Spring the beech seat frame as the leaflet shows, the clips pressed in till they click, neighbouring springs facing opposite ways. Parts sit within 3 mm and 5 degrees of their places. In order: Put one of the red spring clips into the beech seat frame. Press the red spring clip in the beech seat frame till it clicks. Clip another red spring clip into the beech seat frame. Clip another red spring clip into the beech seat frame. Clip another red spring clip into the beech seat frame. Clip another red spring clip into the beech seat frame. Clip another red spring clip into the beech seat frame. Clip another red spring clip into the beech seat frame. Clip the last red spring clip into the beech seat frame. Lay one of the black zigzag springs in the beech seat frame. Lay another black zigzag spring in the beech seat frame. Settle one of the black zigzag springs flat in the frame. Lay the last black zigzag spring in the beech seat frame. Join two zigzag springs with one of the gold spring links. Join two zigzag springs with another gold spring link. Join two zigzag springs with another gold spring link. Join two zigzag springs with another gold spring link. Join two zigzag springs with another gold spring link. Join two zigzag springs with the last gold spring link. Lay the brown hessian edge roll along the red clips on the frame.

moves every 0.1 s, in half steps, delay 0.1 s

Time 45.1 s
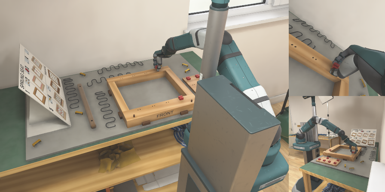C538 R515689562488599504472493596017t515529624i521560626m505562625e565603460

R504510502502504504500t501504499i500496498
R502510500t501504499i500497499m500499500
R502512498500502502500t500503499i500498499
hold
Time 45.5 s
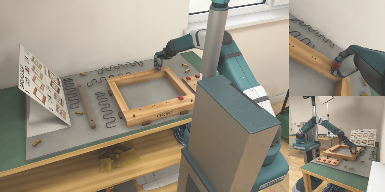C538 R515691563486599505475491596017t515529624i521560625m505562625e565603460

Ri500497499
Rt500505499i500495499
Rt500507499i500494499
R500510498t500508498m500498499
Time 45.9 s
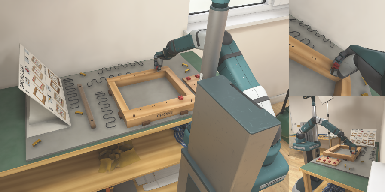C538 R515691563485599505475491596017t515529624i521560626m505562625e565603460

R498500498502496498500
R496490498504494496500t500506499i499495498m500499499
R496486498t500504499i499496498
Rm500499500
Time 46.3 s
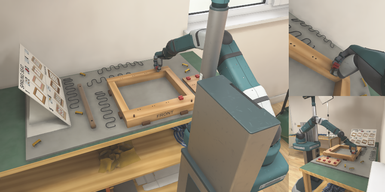C538 R515690562487599506472490596017t515529624i521559626m505562625e565603460

Rt501504499i500497499
R500500500t501507499i500495499
Rm500498499
hold
